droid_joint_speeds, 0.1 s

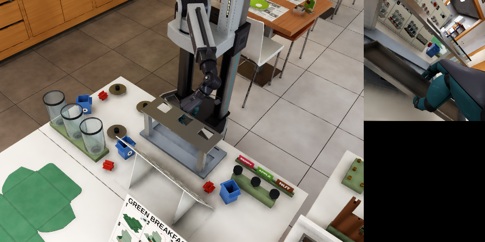R joints -49 78 37 -44 -69 78, 501 345 856, 6 -11 -99, 95 -30 9, 52, tips 15 12 122, 24 80 123, 6 80 123, -8 29 64, -17 31 56. Torso joints 654. Base. Camera 1446 1004 2067, -55 -40 -73, -64 77 6

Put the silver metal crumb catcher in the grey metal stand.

[0.11, -0.10, 0.077, -0.02, 0.70, -0.45, 0.59, 0.000, 0.000, 0.000, 0.000, 0.000, 0.000, 0.000, 0.000, 0.000, 0.000, 0.000, 0.000, 0.000, 0.000, 0.000, 0.000, 0.000, 0.000, 0.00]
